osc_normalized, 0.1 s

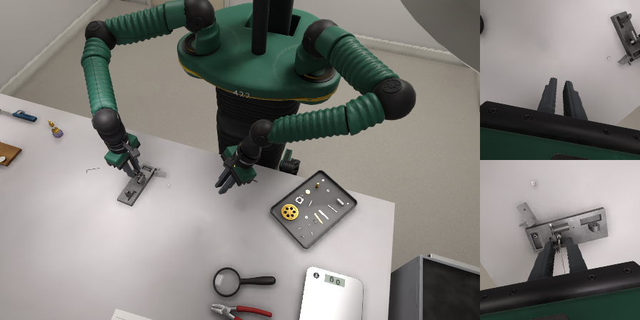R 471 -310 68, 0 0 -100, 100 -10 0, 22. L 462 19 126, 27 -39 -88, -66 -74 13, 14. Base. Camera 893 231 985, -53 -18 -83, -33 95 0

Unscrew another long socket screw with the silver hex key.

[-0.052, -0.024, 0.024, 0.000, 0.000, 0.000, 1.00, 0.006, -0.138, 0.000, -0.014, -0.037, -0.180, 0.75, 0.000, 0.000, 0.000]
